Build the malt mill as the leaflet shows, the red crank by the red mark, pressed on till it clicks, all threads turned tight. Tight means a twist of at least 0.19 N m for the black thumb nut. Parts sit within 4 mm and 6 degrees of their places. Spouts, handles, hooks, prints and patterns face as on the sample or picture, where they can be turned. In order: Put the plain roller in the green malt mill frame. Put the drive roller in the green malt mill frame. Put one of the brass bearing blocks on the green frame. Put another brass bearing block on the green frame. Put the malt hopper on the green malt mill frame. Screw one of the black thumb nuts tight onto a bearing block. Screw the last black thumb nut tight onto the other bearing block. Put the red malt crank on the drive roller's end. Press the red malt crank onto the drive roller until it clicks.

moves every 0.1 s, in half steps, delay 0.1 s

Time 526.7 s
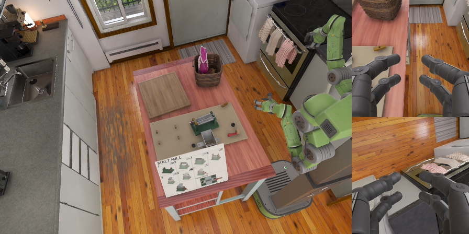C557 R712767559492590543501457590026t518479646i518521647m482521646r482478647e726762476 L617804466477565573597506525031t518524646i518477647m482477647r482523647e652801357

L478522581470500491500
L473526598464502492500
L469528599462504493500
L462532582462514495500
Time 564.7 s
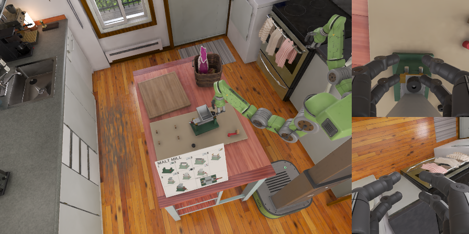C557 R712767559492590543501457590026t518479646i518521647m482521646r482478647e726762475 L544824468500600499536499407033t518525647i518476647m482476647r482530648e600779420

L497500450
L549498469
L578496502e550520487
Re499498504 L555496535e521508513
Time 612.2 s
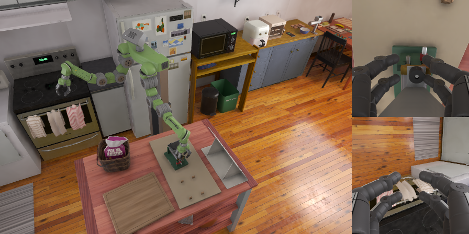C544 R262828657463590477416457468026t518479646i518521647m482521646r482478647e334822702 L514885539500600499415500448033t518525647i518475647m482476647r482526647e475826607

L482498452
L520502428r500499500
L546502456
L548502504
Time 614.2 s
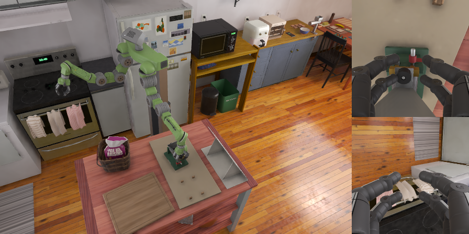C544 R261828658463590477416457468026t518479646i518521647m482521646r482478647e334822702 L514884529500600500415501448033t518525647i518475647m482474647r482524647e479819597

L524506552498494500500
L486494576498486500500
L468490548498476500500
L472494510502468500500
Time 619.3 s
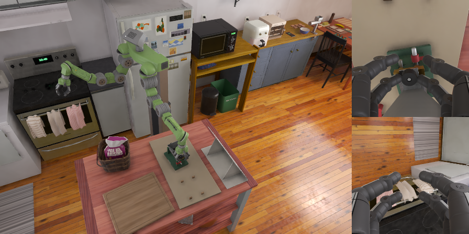C544 R261828657463590477416457468026t518479646i518521647m482521646r482478647e334822702 L513886533500600500405500467037t518527647i518474647m482478647r482519646e477822601

L502470504500502500500m500492499r500508500
L502460504502506498500t500501500r500508500
L506454502506514492500m500495500
L508452500512524488500
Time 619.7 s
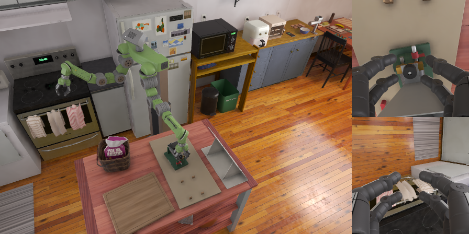C544 R261828657463590477416457468026t518479646i518521647m482521646r482478647e334823702 L513880533501600501405502470042t518529647i518471647m482472646r482526646e477819601

L512456496518536480500
L516458494524546474500r500501500
L518456494526552472500
L518456494528554470500
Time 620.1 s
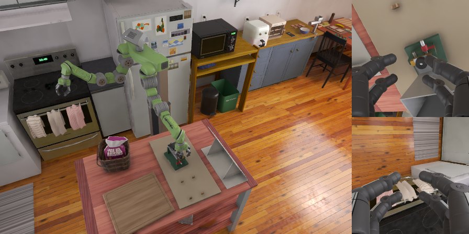C544 R261828657463590477416457468026t518479646i518521647m482521646r482478647e334823702 L517869532522597514402521505042t518529647i518471647m482471647r482528646e474814594

L518456496528554470500
L518456498528554470500
L518456498526554470500
L518458498526554470500
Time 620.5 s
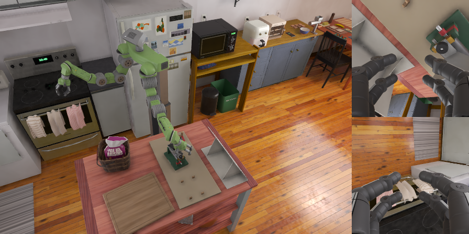C544 R261828657463590477416457468026t518479646i518521647m482521646r482478647e334823702 L521861530545587519416534542042t518529647i518471647m482471647r482529646e470816592

L518460498528554470500
L520460498528554470500
L518460498528556470500
L520458500528556470500
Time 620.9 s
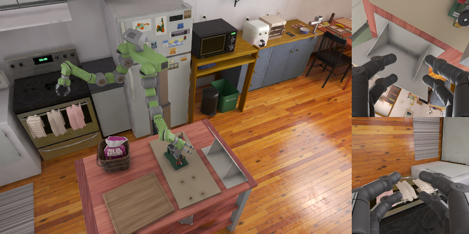C544 R261828657463590477416457468026t518479646i518521647m482521646r482478647e334823702 L526851529571570510453537580042t518529647i518471647m482471647r482529646e463826596

L520458500528556470500
L520460500528554470500
L520466506526550472500
L518474514524544480500
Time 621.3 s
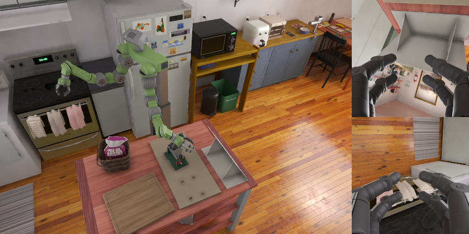C544 R261828657463590477416457468026t518479646i518521647m482521646r482478647e334823702 L531843528584553491494525597042t518529647i518471647m482471647r482529646e460834604

L512494532520530496500
L506518550516516512500
L500544572512498528500
L496554582510486536500
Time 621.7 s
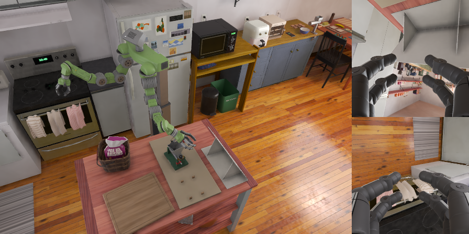C544 R261828657463590477416457468026t518479646i518521647m482521646r482478647e334823702 L532846537579560487507513599042t518529647i518471647m482471647r482529646e461838613

L496538556506486526500
L498514524
hold
hold
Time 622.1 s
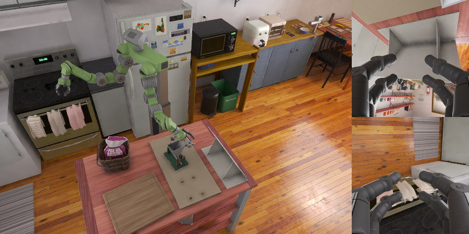C544 R261828657463590477416457468026t518479646i518521647m482521646r482478647e334823702 L531852544572569493500511599042t518529647i518471647m482471647r482529646e462838616

hold
hold
L502500504
hold
L502500504
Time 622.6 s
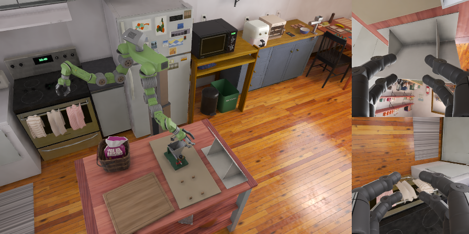C544 R261828657463590477416457468026t518479646i518521647m482521646r482478647e334823702 L531852544572569493499511599042t518529647i518471647m482471647r482529646e462838616

hold
hold
hold
L496528542504490520500
L494558580508482538500
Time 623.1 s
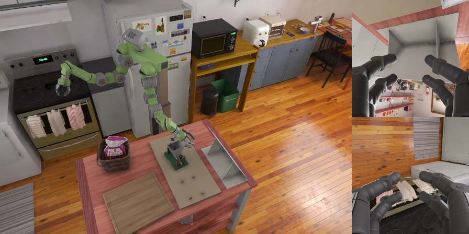C544 R261828657463590477416457468026t518479646i518521647m482521646r482478647e334823702 L531852545571570494498511599042t518529647i518471647m482471647r482529646e462838617

L495570598508478548500
L495570600510476548500
L495572600510476548500
L493574598510476548500e522498530
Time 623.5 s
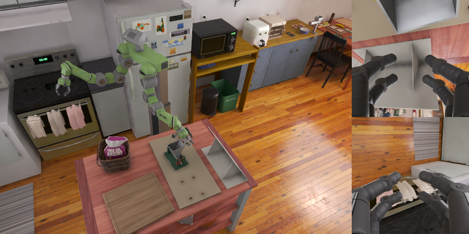C544 R261828658463590477416457468026t518479646i518521647m482521646r482478647e334823702 L529868565545589508481500598042t518529647i518471647m482471647r482529646e466836624

L493570596510480548500e524500528
L495562590510486544500
L494548578510502536500
L490530562510522528500
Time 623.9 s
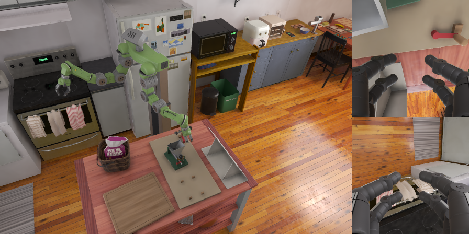C544 R261828657463590477416457468026t518479646i518521647m482521646r482478647e334822702 L527882584513597519472486595042t518529647i518471647m482471647r482529646e470836630

L488508546510542520500e496512516
L488494536508558514500
L488488528506564510500
L488484526506566508500
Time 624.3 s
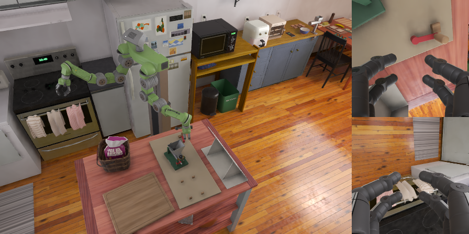C544 R261828657463590477416457468026t518479646i518521647m482521646r482478647e334823702 L524884592507597521507478597042t518529647i518471647m482471647r482529646e467839635

L488486528506566508500
L488486528506568508500
L490486528506568508500
L488488526506566510500
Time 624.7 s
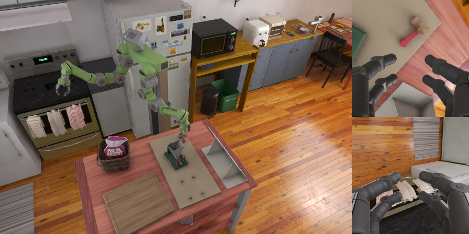C544 R261828657463590477416457468026t518479646i518521647m482521646r482478647e334823702 L522881598513597520553476581042t518529647i518471647m482471647r482529646e463843639

L488492526506562512500
L490496524506560512500
L494508520508550516500
L496522516512538520500
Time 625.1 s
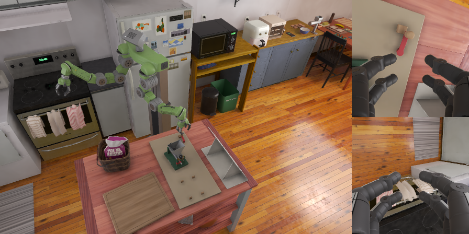C544 R261828658463590477416457468026t518479646i518521647m482521646r482478647e334823702 L519879602514597518582479553042t518529647i518471647m482471647r482529646e460844642

L500540510516526524500
L502552504516516526500
L504558502516508528500
L504556500516502524500
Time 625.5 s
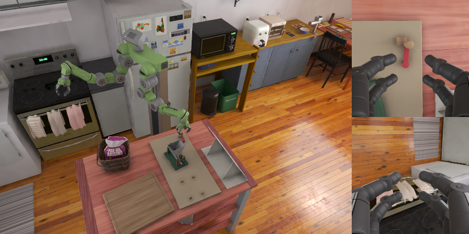C544 R261828658463590477416457468026t518479646i518521647m482521646r482478647e334823702 L518887604502596526594489532042t518529647i518471647m482471647r482529646e463843640

L502540500512500516500
L500524502508500510500
hold
hold
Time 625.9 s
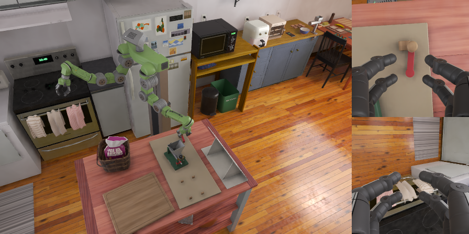C544 R262828657463590477416457468026t518479646i518521647m482521646r482478647e334823702 L518896604489593536595500531042t518529647i518471647m482471647r482529646e470841635

hold
hold
L502500502
hold
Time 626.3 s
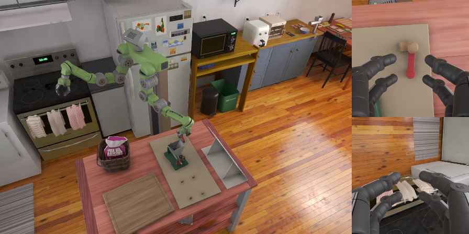C544 R261828658463590477416457468026t518479646i518521647m482521646r482478647e334823702 L518896604489593536595499531042t518529647i518471647m482471647r482529646e470842635

L502504502t500498499i500503499m500503499r500498499
L502512502t500495499i500507499m500507499r500494499e500500500
L502524502498502502500t500499500i500502500m500502500r500499500e500504500
Re500498500 L502534504498504502500t500496500i500505499m500505499r500495500e500516500
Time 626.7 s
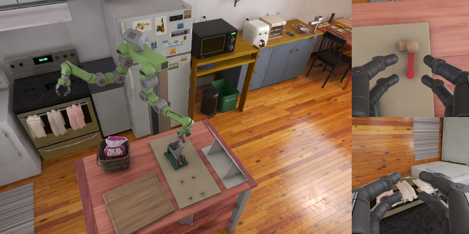C544 R261828657463590477416457468026t518479646i518521647m482521646r482478647e334822702 L519899604489593535595500530035t518526646i518475646m482475646r482525646e470842635

L502542504t500501501i500498501m500498501r500501501
L502542502500502500500e500514500
L502538502e500506500
L502532502i500499500m500499500
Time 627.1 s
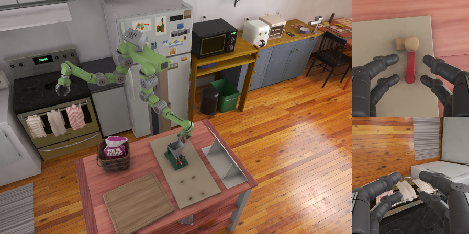C544 R261828657463590477416457468026t518479646i518521647m482521646r482478647e334822702 L519907604489593536596501529037t518526647i518474647m482474647r482525647e470845635

L500524502r500501500
L500514502
L500506502
hold
